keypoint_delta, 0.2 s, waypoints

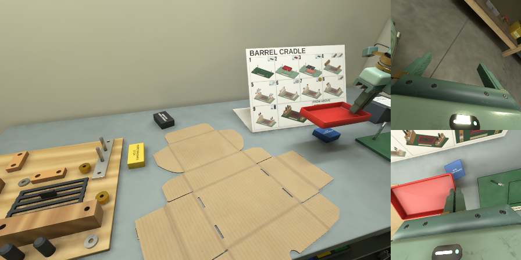R 478 244 470, -5 98 18, 97 0 25, 2. L -284 850 -421, 29 51 -81, -82 -31 -48, 110. Base. Head -14 34. Camera 1233, 0 56 83, 100 0 0

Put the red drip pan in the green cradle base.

R500499499504501502496501500 L500500500 B487454502
